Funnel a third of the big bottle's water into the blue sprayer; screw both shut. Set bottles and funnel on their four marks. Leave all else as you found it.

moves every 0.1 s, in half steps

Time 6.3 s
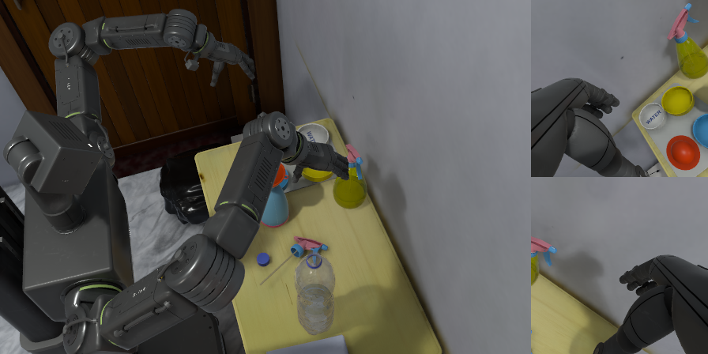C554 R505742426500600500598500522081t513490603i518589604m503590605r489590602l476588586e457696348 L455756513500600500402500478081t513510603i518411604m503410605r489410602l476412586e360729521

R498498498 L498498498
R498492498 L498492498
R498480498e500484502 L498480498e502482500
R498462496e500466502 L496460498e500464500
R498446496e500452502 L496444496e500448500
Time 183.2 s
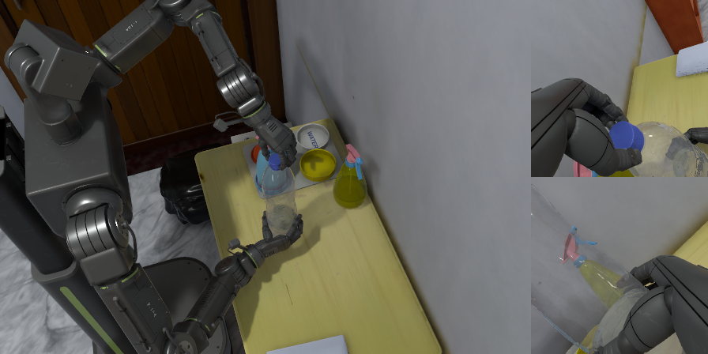C554 R483820448518497598598497482076t513491603i518582606m504578607r489578603l477580590e421794351 L482759448499600500425500567027t513483605i517444605m503444605r489450602l477448592e430706530

R510498498498418498500e629408480 L498500504500590500500
R510498498498420498500e626412504 L498500502498588500500
R510498500496424498500e617420528 L498500502498586500500
R508498502496424498500e606432550 L496500502498584500500
R506498502498424498500e592446569 L496500502500582500500t500468488i500519493
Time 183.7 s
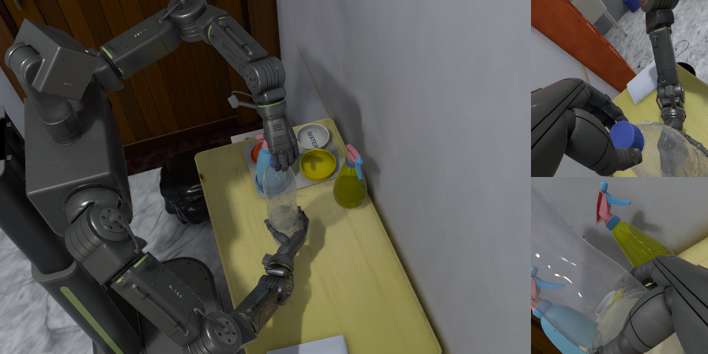C554 R483820449461497592592497539076t514491603i518582606m504578607r489578603l477580590e446777351 L482759448500600499480500598026t513483605i517444605m503444605r489450602l477448592e434719531

R504498502498436498500 L496500502500568502500
R502498502498452498500t496516502r500496501 L496500502500550502500
R500498502498474498500 L496500502500528502500
Rr500494500 L496500500502514500500
Rr501495500
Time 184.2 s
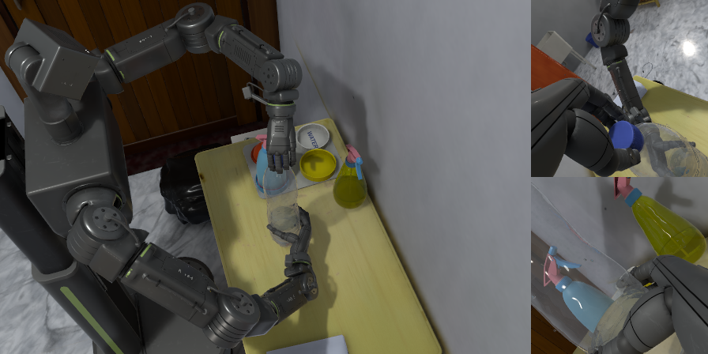C554 R483820448438499578578497562076t514491603i518581606m504578607r489578603l477580590e456772361 L482759448499600499510501600026t512482604i518444605m503444605r489450602l477448592e437724526

hold
hold
Lt501484496i500510497m501506498
Lt501500500i500500501m500501500
Lt500501500i500499500m500499500r500499500l500499500
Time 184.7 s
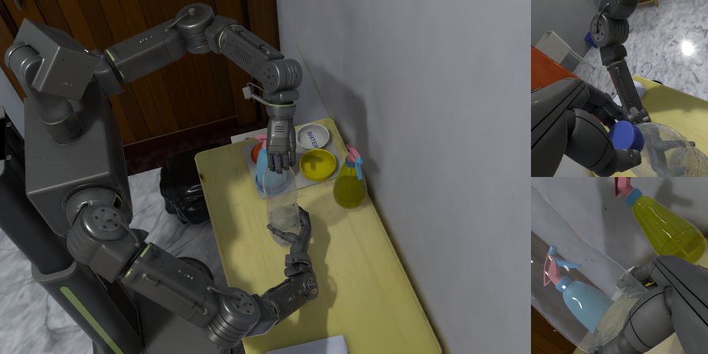C554 R483820448438499578578497562076t514491603i518581607m504578607r490577603l477580590e456772361 L482759448499600500510500600029t512484605i518443606m503443605r489450602l477448592e437724525

Lt500501500i499498500m500498500r500498500l500498500
Lt499501500i500498500m500498500r500497500l500497500
Lt500502500i500498500m500497500r500496500l500496500
L496500502t500506500i500492500m500491500r500487500l500488500
Lt500504500i499490499r500487500l499486500
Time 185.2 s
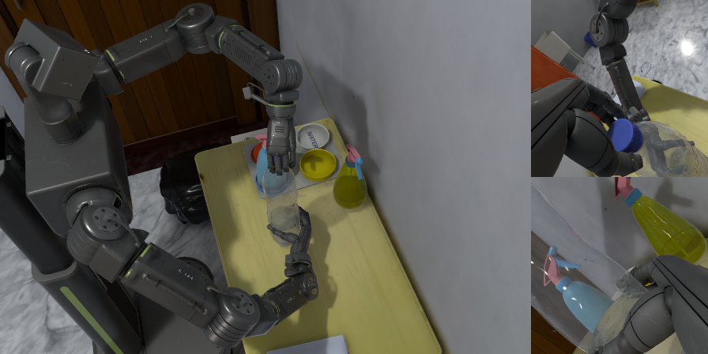C554 R483820448438499578578497562076t514491603i518581607m504578607r490578603l477580590e456772361 L482760448499600500510500600039t512488605i518437606m503436605r489441602l477440592e437724525

Lt501502500m500495500r500489500l500489500
Li500498500l500494499
Li500501500
Lt500499500
L498498502500498500500
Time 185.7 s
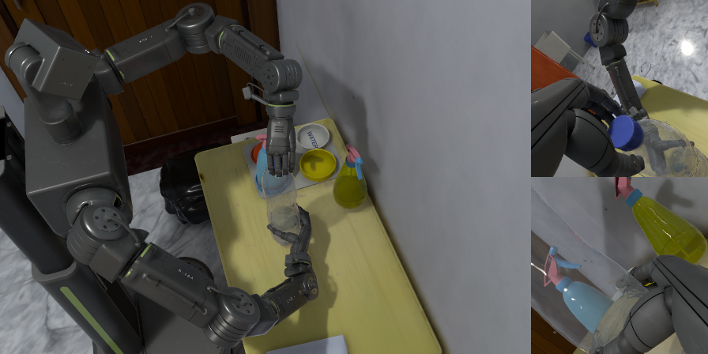C554 R483820448438499578578497562075t513491603i518581607m504578607r490578603l477580590e456772361 L482760448499600500510500600043t513489605i517433605m503433605r489433602l477431592e437724525

R496498500500502500500 L498498502500496500500i500501500
R496498500500512500500 L498498502500486500500
R494498498500528498500 L496500502500468500500
R490498498502550498500t498516502m499492499r500495500 L496500502500446500500
R486498496502572498500 L496500502500422500500e473458533
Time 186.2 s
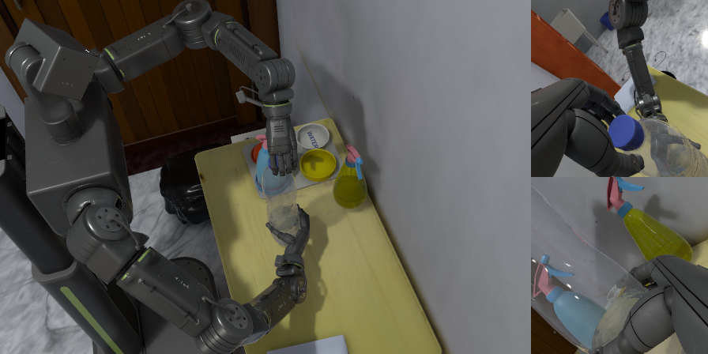C554 R483820448454498589589496545075t513491603i518581607m504578607r490578603l477580590e452773356 L482760448499600500487499599042t513488605i517433605m503433605r489433602l477431591e436722528

R484498495502584498500 L496496502498410500500
R484498495500586500500e377584460 L496496500498406498500
R484498497500586500500e364594489 L496498500498404498500
R486498500502588500500e357598521 L498498500498400500500
R486500500502592500500e360596551 L498498500498400500500
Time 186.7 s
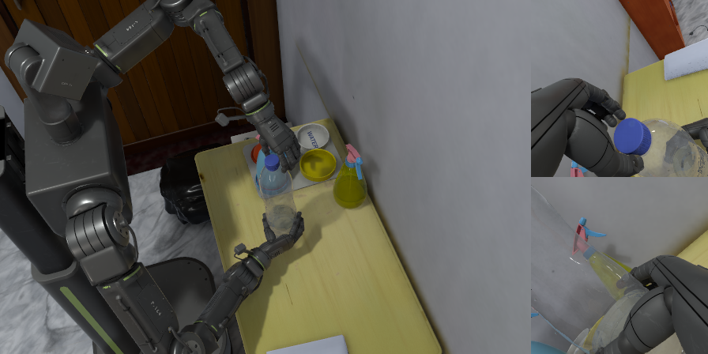C554 R483819448517497599598495483075t512491603i518581607m503578606r489578603l477580590e426791349 L482760448499600499425500566043t512488605i517433605m503433605r489433602l477431591e430707531

R486500500500592502500 L498498500498402500500
R486502502500590502500 L500498500500404498500
R488502504500588504500 L500498500500404498500t502499500
R488502506500576502500 L500498500500416498500
R490502506500558502500 L498498500500436500500
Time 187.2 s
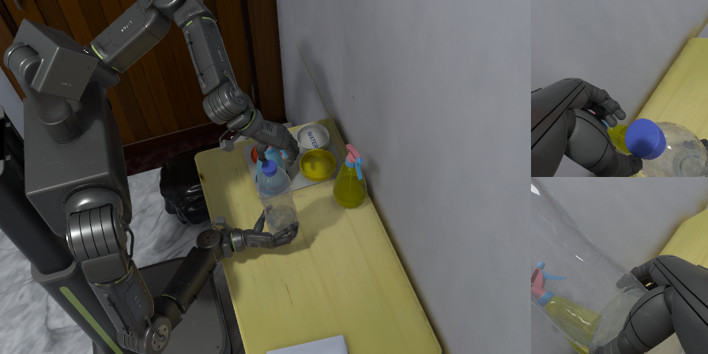C554 R482819447571497570570496429075t514491603i518581606m504578606r490577603l477580590e403806368 L482760448501600498400501504042t511488604i517433605m503433605r489433602l477431591e431696520

R494502506498538502500 L498500500500460500500t503500500
R496500506
hold
R498500504500502500500t496516502i500485502m500492500r499496500 Lt504501500
hold
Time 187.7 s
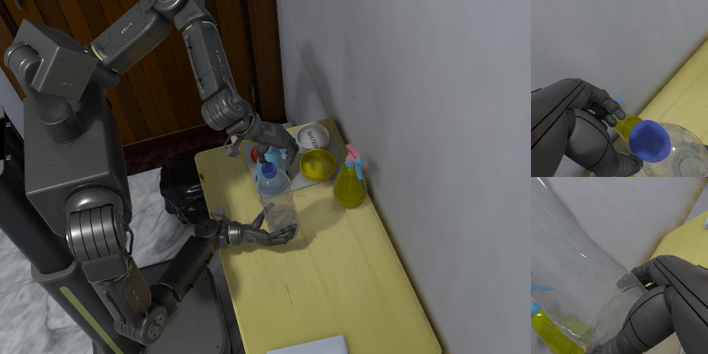C554 R482820447579497561561497421076t516491603i517581606m504578607r489577603l477580590e399808376 L482760449501600499400501492042t512487604i517433605m503433605r489433602l477431591e432695516

hold
hold
Lt500495500i500506500m500506500r500506500l500507500
Rt494517502i501484502r500498500 Lt499489500i500511500m500511500r500511500l500512500
Lt499488500i500512500m500512500r500512500l500513500
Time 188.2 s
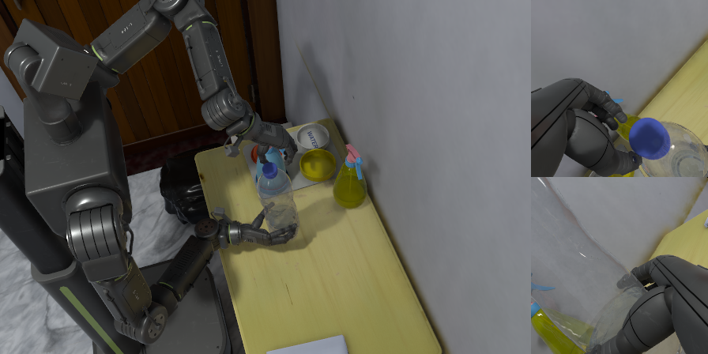C554 R482820448579497561561497421075t516491603i517581606m504577607r489577603l477580590e399808377 L482760449501600499400500492029t512482604i517441605m503440606r489440602l477439592e432695516

Lt500489500i500511500m500511500r500511500
L498498498t501492500i500506500m500506500r500506500l500505500
Lt501496500i500504500m500504500l500503500
Rt492517502m501493499r501497500 Lt502496500
Lt502496499i500503499m500502499
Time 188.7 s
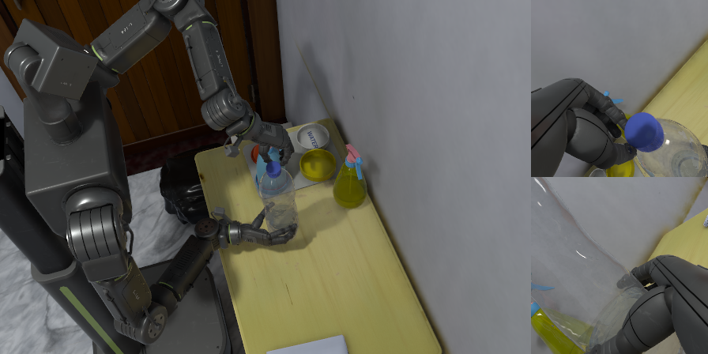C554 R482820448579497561561498421076t517491603i517581606m504577607r489577603l477580590e399808377 L482760448501600499400500492013t511475605i517449606m503449606r489448602l477447592e432695516

Lt503487496i500507498m501504498
Lt502497500i500499500m501500500
Ri502485502r501499500 Li500498501
Lt502502501i500496501m500498501
R498498498496496498500 L498498500500504500500i500499500
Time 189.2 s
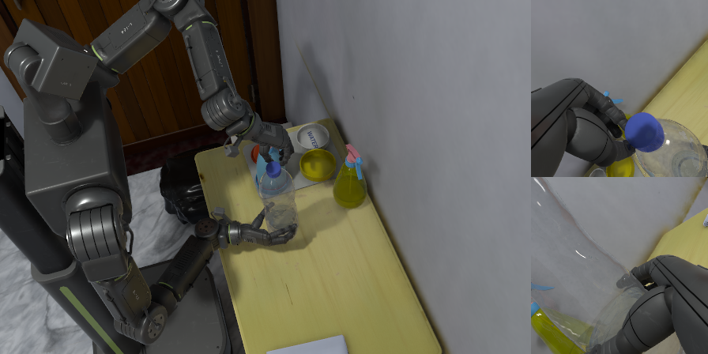C554 R482820448579498561561498421076t517491603i518581606m504577607r490577603l477580590e399808377 L482760448501600499400500492010t511472604i517449605m504450605r489448602l477447592e432695516

R498498498496488498500t491517501r500497500 L498500498500514500500t503500500
R500500496496474498500 L498500496500530500500t503499500e495504518
R502500496496456498500 L498500496500548500500t504499500
R506500494496440498500e559466406 L498498496500566500500
R508498496496428498500 L496500498500578500500
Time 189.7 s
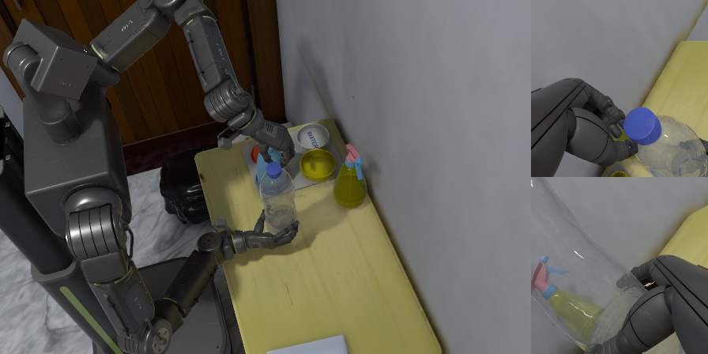C554 R482820448559498581581497441075t517492603i518581606m504578606r490577603l477580590e404805366 L482760448500600499403500523011t514473605i517449605m504449605r489448602l477447592e431697521

R510498496496422498500t490517501r501499500 L498500500500586500500t502498500
R510498498498418498500 L498500500500590500500t500498500
R510500496498420500500r500496500 L498498502500588500500t498500500
R512502496496426500500r500494501 L496500502500582500500
R512502496496434500500 L498500502498572500500
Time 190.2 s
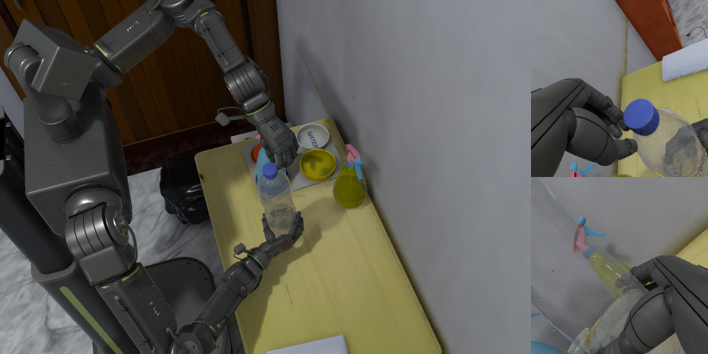C554 R482819448505497600600496495075t511492603i520581607m505578606r491578603l477580590e425791349 L482760448499600500436499577010t513472605i517450605m504449605r489448602l477447592e430708530

R510502498496442500500 L498500500498564500500i501499501e514548504
R508502498496450502500t497516502i499486502r499495500 L498500500498554500500
R508504498496458502500 L496500500500548500500
R508504498496462502500 L496500500500542500500
R506504500498462502500t500517502 L496500500500542500500
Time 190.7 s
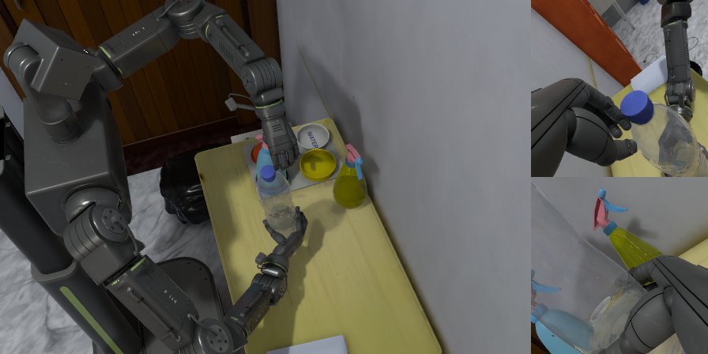C554 R483819448471498596596496528076t509491603i521580607m505578606r491579603l477580590e442779349 L482759448498600499469500595011t513472605i518449606m504449605r489448602l477447592e433717531

R506502502498460502500 L498502500500542500500
R506502502498460502500t502517502i496487501m498493499 L498502500500544500500
R508502502496460502500 L498502502500542500500i500500499
R506504502496462502500t504517503m498492500r499493501l499503499 L496500500500540500500
R506504502496468504500 L496500500502534498500
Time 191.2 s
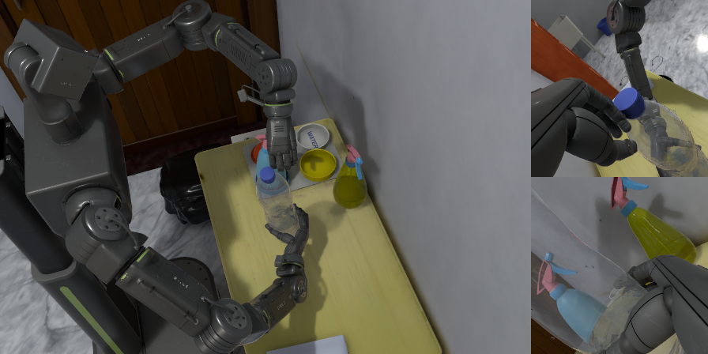C554 R483819448446499584584495554075t509491603i520578607m505578606r491579603l476582589e452774356 L482760448498600499500501600009t513472605i517452604m504449605r489448602l477447592e436723527

R504502502496476504500t505517502i497490501 L496500500502526498500
R502502502496484504500t505517502i496491501r498494500l501499501 L498500500502516498500i501496501e506500488
L496500500500508500500
Rt507517502i497490501m498491499l500501499 Li501495502
Rt508517502i497489501l499503498
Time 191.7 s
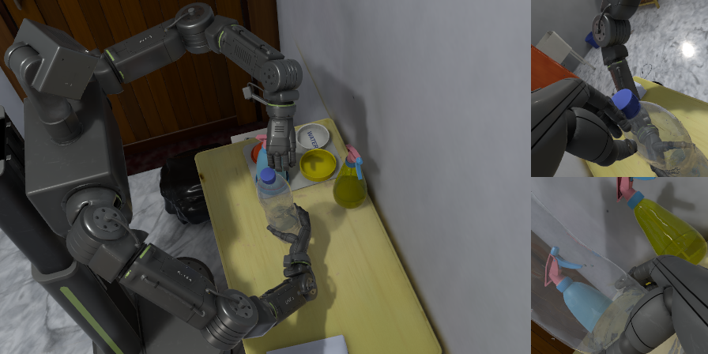C554 R483820448439499579579495561074t509492603i520579607m505578607r491580603l477582589e455772361 L482759448498600499510501600010t513472605i518451605m504449605r489448602l477447592e437724525

R498502502m498491499l500501499 Li500495502
Ri497490501l500506497 Li500495501
L498500500t500505500i500489501m500495500r500495500l500495500
R498502502496498504500 Lt500511500i501482500m500489500r500490500l500490500
Rt509517502l500499500 Lt500515500i501475499m500485500r500486500l500487500
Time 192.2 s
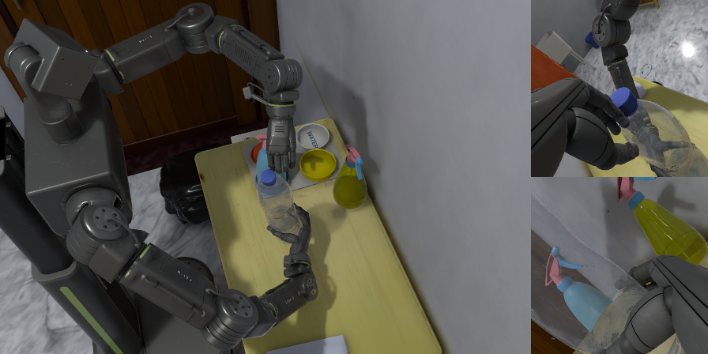C554 R483819448438499579579494562074t509492603i519578607m505578606r490580603l476589585e455773361 L482760448498600499510501600023t513479605i517443606m504443605r489442603l477440592e437724525

Li501477498l500489500
Li501481497r500493500
Rt510517502i496490501l500502499 Li501486498l500497500
hold
L496500500i501493500
